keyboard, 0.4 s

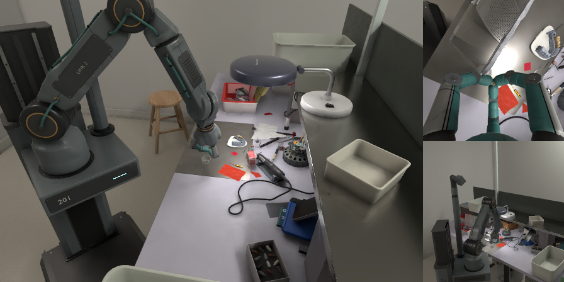R -5 609 835, 9 93 35, 100 -7 -6, 5, tips 0 -11 132, 9 5 132, -10 5 132. Camera 664, 0 56 83, 100 0 0

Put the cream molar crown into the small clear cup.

> a10 f20 w1 i1 q4 l4 x5
